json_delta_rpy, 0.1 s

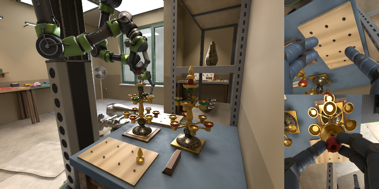R 401 -6 321, -1 -1 -100, -100 3 1, 15, tips 0 -16 145, 12 16 146, -12 16 147. L 305 241 168, 18 -10 -98, 50 86 0, 40, tips 0 29 145, 12 -28 147, -12 -28 146. Base. Camera 748 -556 333, -51 84 -19, 86 51 -3

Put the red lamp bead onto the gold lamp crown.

{"right": {"grip": 0.00}}
